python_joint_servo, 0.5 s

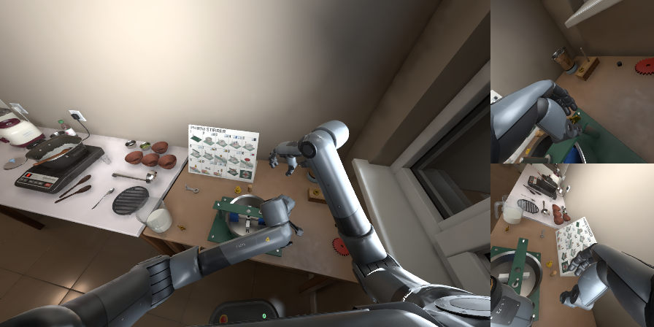R joints 16 23 -8 124 40 -94 -7, 531 -169 349, 1 0 -100, 76 65 1, 44, tips 17 16 124, 26 77 125, 6 77 125, -13 40 67. L joints 27 4 -69 89 0 -63 44, 438 -190 159, 3 -2 -100, -78 62 -3, 26, tips 17 -26 123, 25 -68 124, 6 -68 124, -13 -40 66. Torso joints 803. Base. Head -4 46. Camera 131 -6 799, 69 -5 -72, -7 -100 0
right.servo_j([0.285, 0.404, -0.144, 2.159, 0.694, -1.648, -0.116])
right.gripper.move(0.044)
right.move_thumb(0.017, 0.016, 0.124)
right.move_index(0.026, 0.077, 0.125)
right.move_middle(0.006, 0.077, 0.125)
right.move_ring(-0.013, 0.040, 0.067)
left.servo_j([0.474, 0.078, -1.202, 1.559, 0.008, -1.104, 0.762])
left.gripper.move(0.026)
left.move_thumb(0.017, -0.026, 0.123)
left.move_index(0.025, -0.068, 0.124)
left.move_middle(0.006, -0.068, 0.124)
left.move_ring(-0.013, -0.040, 0.066)
torso.move(0.803)
base.move(0.000, 0.000, 0.000)
head.move(-0.072, 0.802)

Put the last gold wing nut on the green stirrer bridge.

right.servo_j([0.286, 0.403, -0.146, 2.158, 0.693, -1.648, -0.115])
left.servo_j([0.360, 0.241, -1.173, 1.925, -0.061, -1.322, 0.761])
left.gripper.move(0.034)
left.move_thumb(0.017, -0.022, 0.123)
left.move_index(0.025, -0.072, 0.124)
left.move_middle(0.006, -0.072, 0.124)
left.move_ring(-0.013, -0.041, 0.066)
